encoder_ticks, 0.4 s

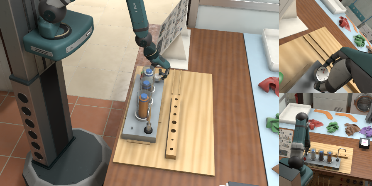R joints -23 45 122 -14 0, 481 196 73, -15 -7 -99, 91 39 -16, 29, tips 15 14 124, 18 71 125, 7 45 69. Torso joints 776. Base. Camera 922 -1009 1096, -31 68 -66, 90 43 3
1785,2560,3431,1886,2044,29,15,14,124,18,71,125,7,45,69,776,0,0,2048

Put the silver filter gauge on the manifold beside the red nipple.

1785,2560,3430,1888,2044,13,1,28,125,31,58,124,7,45,68,776,0,0,2048
